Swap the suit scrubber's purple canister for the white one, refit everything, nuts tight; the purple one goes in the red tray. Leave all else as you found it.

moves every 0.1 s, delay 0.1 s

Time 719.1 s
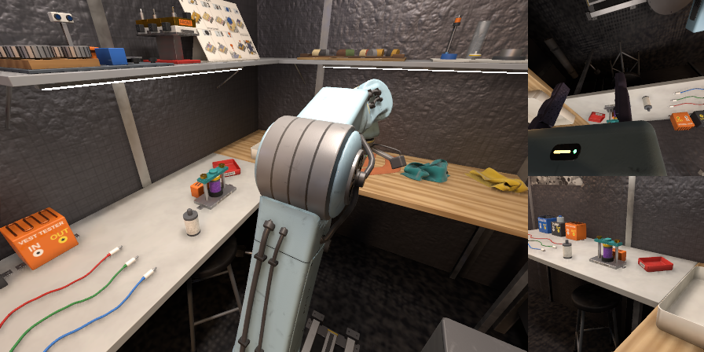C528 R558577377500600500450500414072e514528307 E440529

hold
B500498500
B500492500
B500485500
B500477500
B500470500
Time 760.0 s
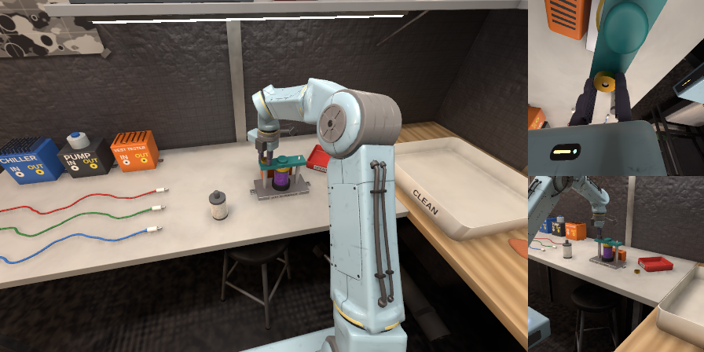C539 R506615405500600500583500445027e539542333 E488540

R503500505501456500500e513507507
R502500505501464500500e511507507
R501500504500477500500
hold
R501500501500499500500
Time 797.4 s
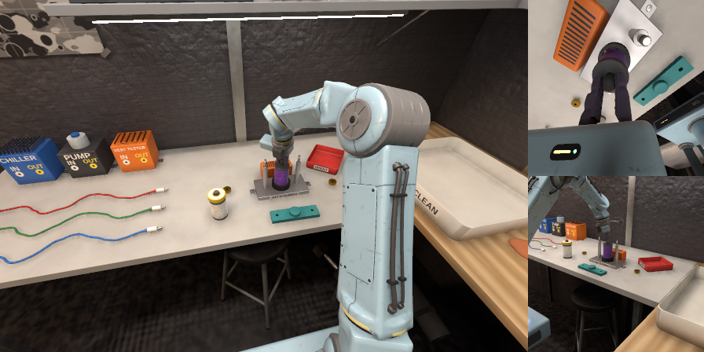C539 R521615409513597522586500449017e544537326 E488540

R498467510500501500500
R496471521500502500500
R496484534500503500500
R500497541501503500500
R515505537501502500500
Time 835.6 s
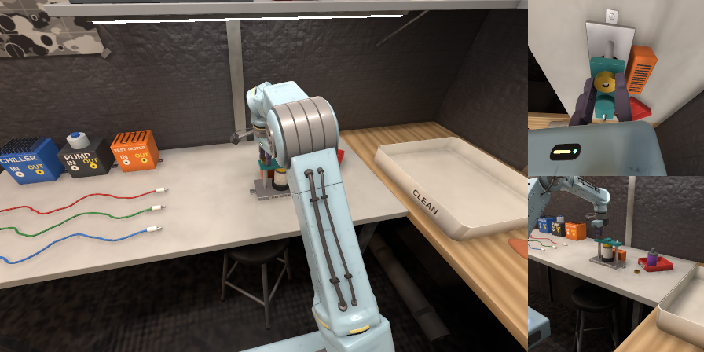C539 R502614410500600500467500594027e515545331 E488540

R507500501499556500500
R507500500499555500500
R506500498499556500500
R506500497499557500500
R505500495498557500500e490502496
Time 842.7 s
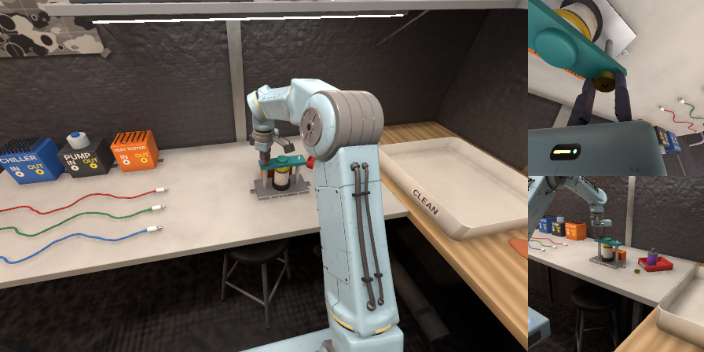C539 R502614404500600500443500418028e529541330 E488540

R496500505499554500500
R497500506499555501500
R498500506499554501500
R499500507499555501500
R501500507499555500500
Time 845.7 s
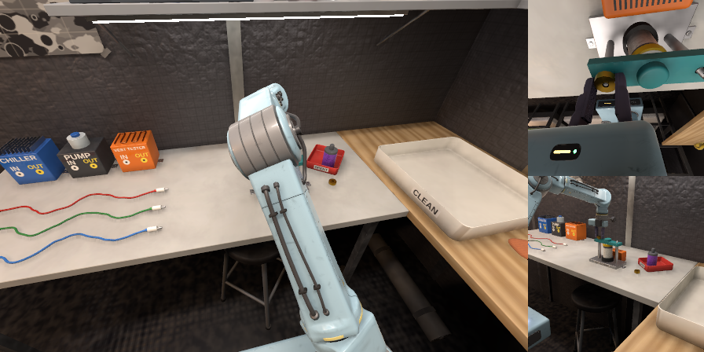C539 R507614408500600500596500528027e502548328 E488540

hold
hold
hold
hold
R500500500500498500513
hold
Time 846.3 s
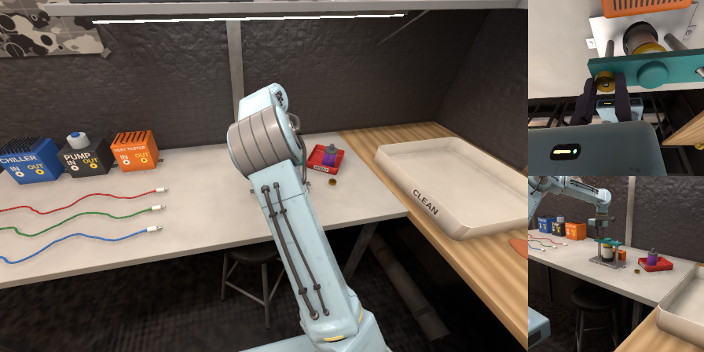C539 R507614408500600500595500531029e502548328 E488540

R502500501
R504500501
R503500501
hold
hold
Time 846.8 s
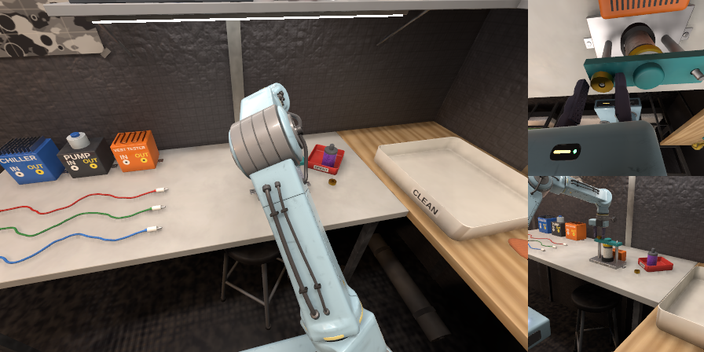C539 R508614409500600500595500532040e503548328 E488540

hold
R501487500500496500500
R504475501500489500500
R515476502501474500500
R525486503501461500500
R534495504500455500500
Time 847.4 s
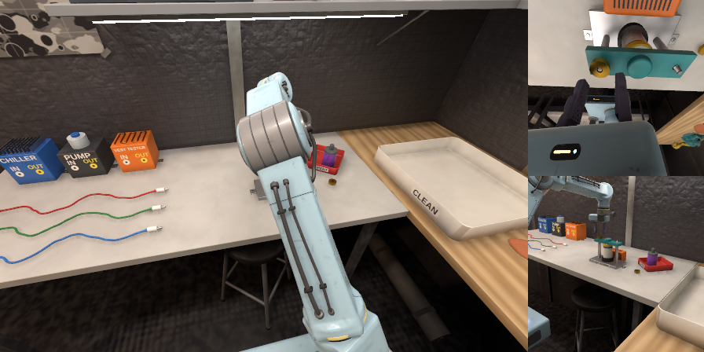C539 R512606409500600501582500558040e510544328 E488540

R538501505500453500500
R540504506501453500500
R540505505501453500500
R540505505500453500500
R540505506500453499500
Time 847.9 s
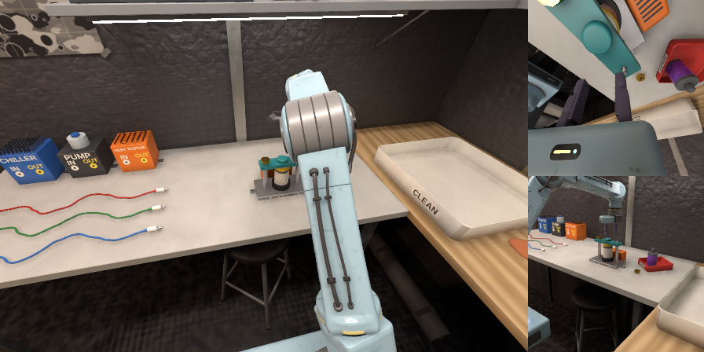C539 R534607412500600500506500600040e527543332 E488540

R538506506501453500500
R537510505501452500500
R536514505501452500500
R532521505501450499500
R528528504501450499500
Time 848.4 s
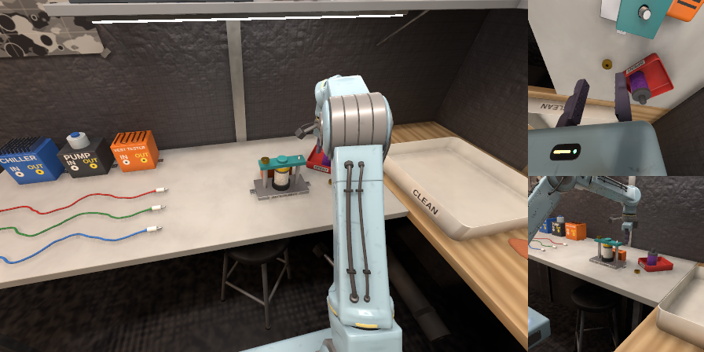C539 R554613415500600500425500566040e542545336 E488540

R521536503501451500500
R516543502500453500500
R508539501500464499500
R503530500501475499500
R500516500501487500500
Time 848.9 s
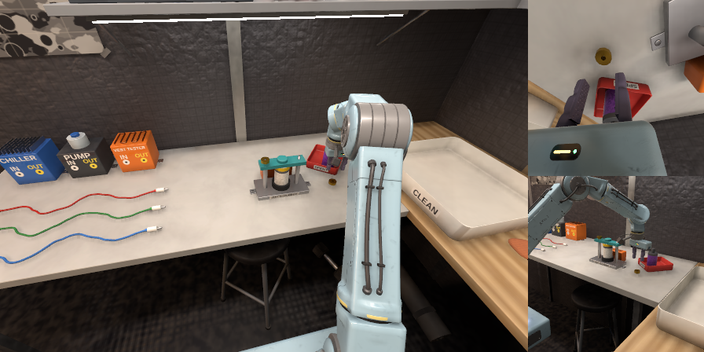C539 R563633416500600500400500490040e551551341 E488540

hold
R500500500500500500500
hold
R500501500
R501509498500501500500
R502520497500502500500
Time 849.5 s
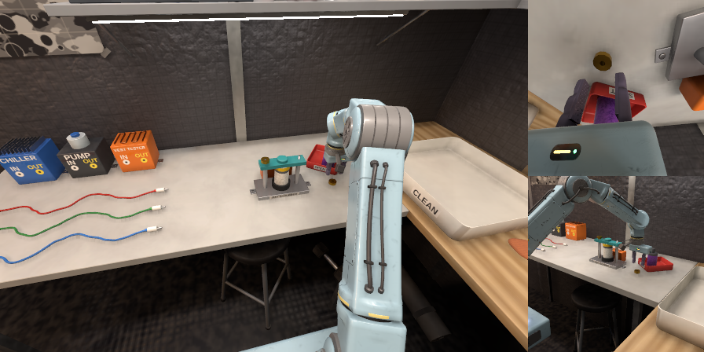C539 R563636416500600500401500483040e552551342 E488540

R503524498
R503523499
R502515499
R500506500
hold
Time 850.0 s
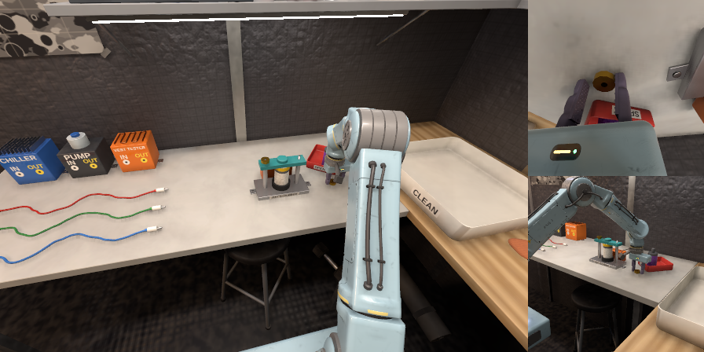C539 R565646415500600500401500485040e553554344 E488540

hold
R501500500500500500460
R502500501
R502500501
hold
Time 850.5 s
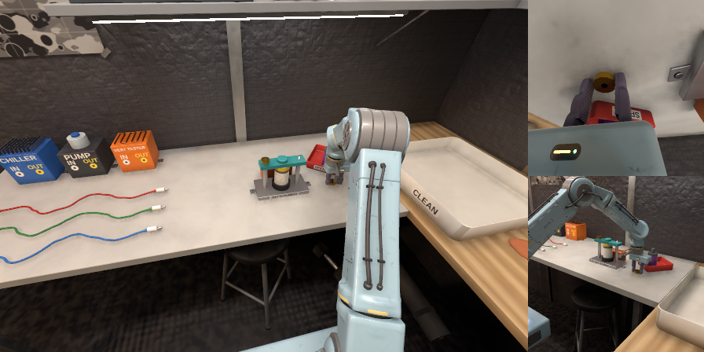C539 R565646415500600500401500485028e553554344 E488540

hold
R500498500500499499500
R499488500500493499500
R498476500500485500500
R496465499500470500500
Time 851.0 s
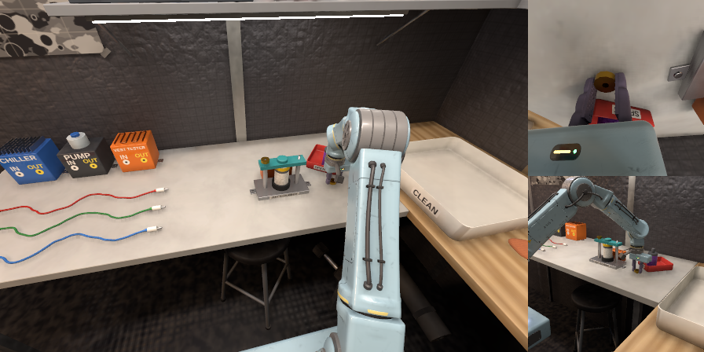C539 R565643415501600500403501477027e553552342 E488540

R493461499500456500500
R488461498500449500500
R484466498500448500500
R480469498500447500500
R478472498500446500500
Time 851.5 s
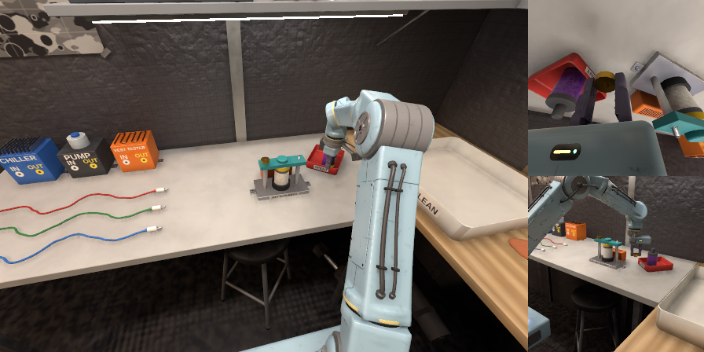C539 R558623414500600500455500411027e556546336 E488540

R476475498500445500500
R474477498500445500500
R474478497500446500500
R475479497501448500500
R476484498500448500500
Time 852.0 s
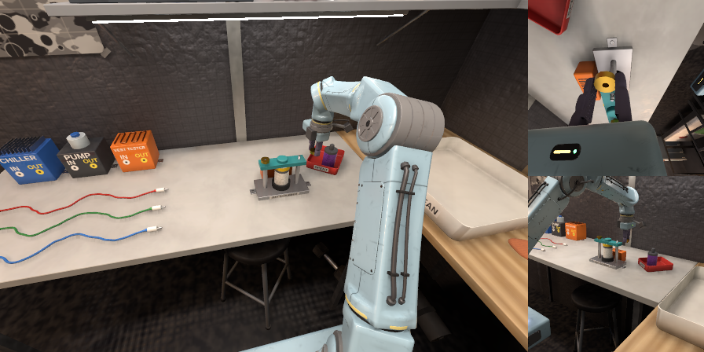C539 R545610413501600500554500416027e555543333 E488540

R479491498500450500500
R486500499500463500500
R494506499500477500500e509505504
R498510500499484500500e521511507
R500507500499489501500e523511507
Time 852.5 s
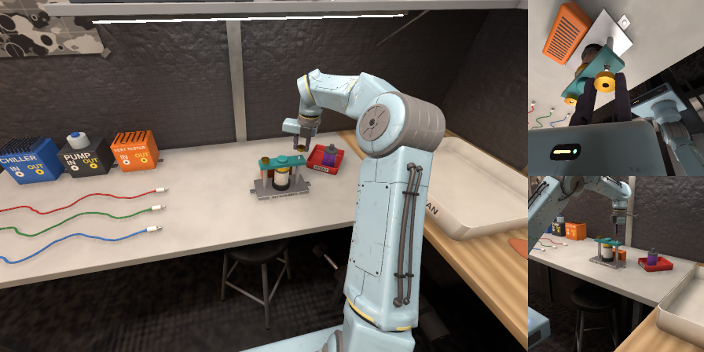C539 R537607413501600500595499468027e556544333 E488540

Re513506503
R499500500
hold
hold
R500501500501500500500
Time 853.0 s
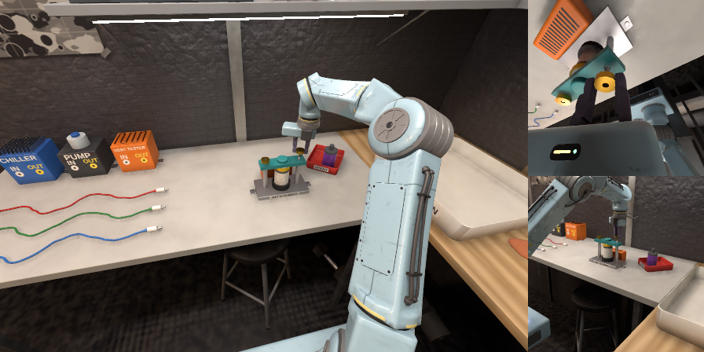C539 R537609413500600499597500477027e562547335 E488540

R500502500
R500503499
R499504500
R499504500
R500504500
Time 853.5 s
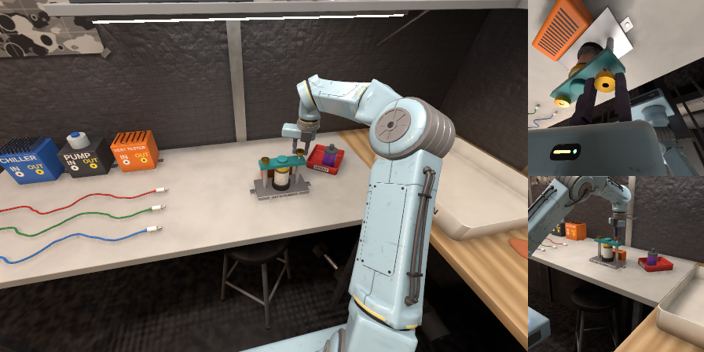C539 R536611412500600500597500477027e562548335 E488540

R501504500
R500505500
R500505500
R500505500
hold
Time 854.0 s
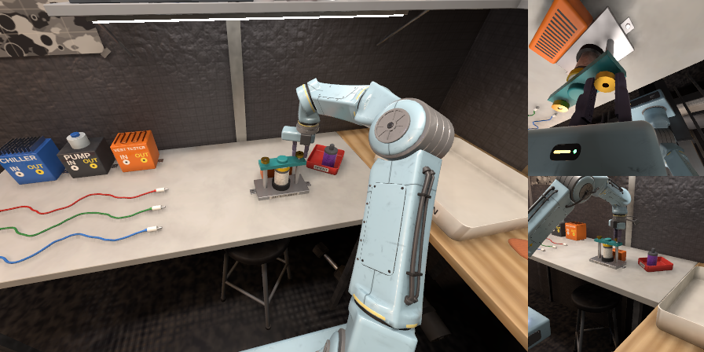C539 R536614412500600500597500477027e563548336 E488540

R500501500
hold
hold
R500500499500513500500
R499500497500528500500
R498500496500539500500
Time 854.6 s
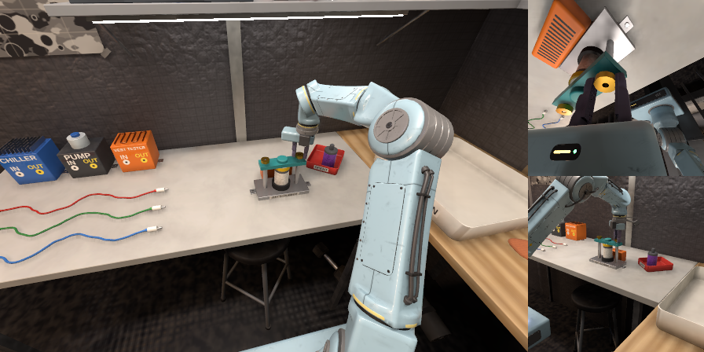C539 R536614412500600500590500457027e561547335 E488540

R497500496500546500500
R496500496500550500500
R495500497500551500500
R495500498500550500500e490496498
R494500499500549500500
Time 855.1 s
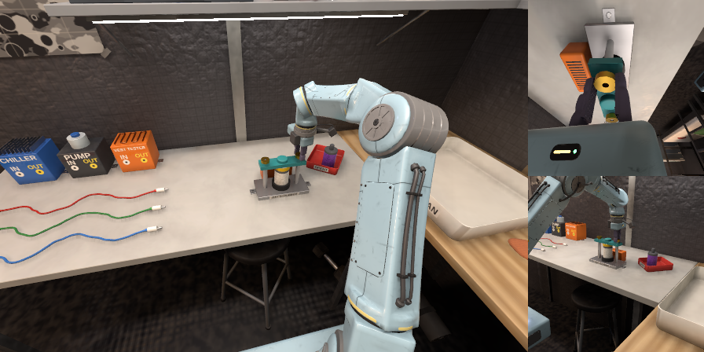C539 R534614410501600500520500402027e555544333 E488540

R494500500500550501500
R494500501500552501500
R494500502500553501500
R495500503499553501500
R495500504499553501500
